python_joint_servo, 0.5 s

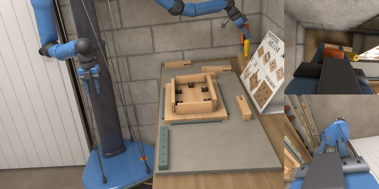R joints -20 -18 124 0 -106 50, 306 -134 167, 0 0 -100, -50 -87 0, 40. L joints 78 37 53 13 -63 -27, 265 860 198, 29 40 -87, 81 -58 0, 46. Torso joints 831. Base. Camera 1602 -407 753, -83 33 -44, 43 89 -13
right.servo_j([-0.348, -0.314, 2.162, -0.001, -1.843, 0.870])
right.gripper.move(0.040)
left.servo_j([1.359, 0.652, 0.918, 0.229, -1.097, -0.467])
left.gripper.move(0.046)
torso.move(0.831)
base.move(0.000, 0.000, 0.000)

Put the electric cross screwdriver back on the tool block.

right.servo_j([-0.347, -0.316, 2.162, -0.001, -1.842, 0.868])
left.servo_j([1.357, 0.674, 0.777, 0.245, -0.980, -0.498])
left.gripper.move(0.036)
